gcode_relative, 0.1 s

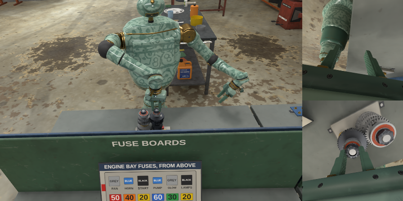R 464 -66 233, 0 0 -100, -39 -92 0, 29. L 274 430 81, -15 -56 -81, 96 -27 1, 57. Base. Camera 1413 -235 1018, -79 12 -60, 18 98 -5

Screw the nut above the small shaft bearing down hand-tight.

T1 G91 G1 X-0.9 Y-0.2 Z-0.3 A-0.3 B-0.1 C-11.2 S0.6
